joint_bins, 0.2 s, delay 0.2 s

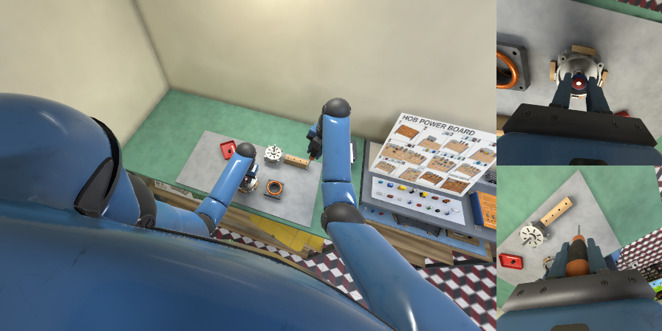R joints -21 36 73 0 -109 -140, 600 -20 241, -1 0 -100, -34 -94 0, 30. L joints 0 4 87 0 -92 6, 463 214 57, 0 0 -100, -10 99 0, 29. Torso joints 803. Base. Head 25 60. Camera 91 28 912, 45 21 -87, 43 -90 0

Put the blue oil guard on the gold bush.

128 128 128 128 128 128 66 128 128 128 128 128 128 53 128 128 128 128 128 128
